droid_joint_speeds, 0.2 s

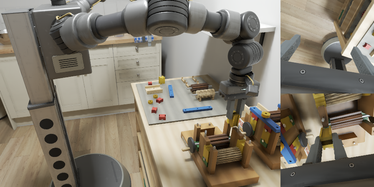R joints 113 50 -137 66 -70 25 23, 553 -571 170, 0 0 -100, -99 14 0, 23. L joints 118 34 -125 97 -70 21 149, 552 310 220, 0 0 -100, 0 -100 0, 110. Torso joints 741. Base. Camera 85 -1048 575, 25 85 -46, 95 -31 -5

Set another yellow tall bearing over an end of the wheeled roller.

[-0.03, 0.01, 0.01, 0.00, 0.02, -0.01, 0.00, 1.00, 0.00, 0.00, 0.00, 0.00, 0.00, 0.00, 0.00, 0.00, 0.000, 0.000, 0.000, 0.00]
